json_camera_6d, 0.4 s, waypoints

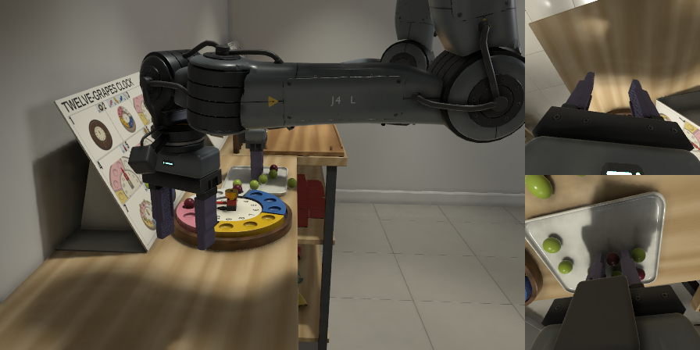R -14 -11 1180, 0 94 33, 7 -33 94, 29. L -107 80 623, 0 94 33, -88 -15 45, 59. Base. Camera 403, 0 -94 -33
{"right": {"position": [-0.014, -0.011, 1.180], "rotation": [-0.998, -0.021, 0.067, 0.070, -0.330, 0.941], "gripper": 0.029}, "left": {"position": [-0.107, 0.080, 0.623], "rotation": [-0.474, 0.290, -0.832, -0.881, -0.155, 0.448], "gripper": 0.059}, "base": [0.000, 0.000, 0.000]}

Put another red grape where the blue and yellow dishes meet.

{"right": {"position": [-0.014, -0.011, 1.179], "rotation": [-0.998, -0.021, 0.067, 0.070, -0.330, 0.942], "gripper": 0.019}, "left": {"position": [-0.107, 0.080, 0.623], "rotation": [-0.474, 0.290, -0.831, -0.881, -0.155, 0.448], "gripper": 0.059}, "base": [0.000, 0.000, 0.000]}
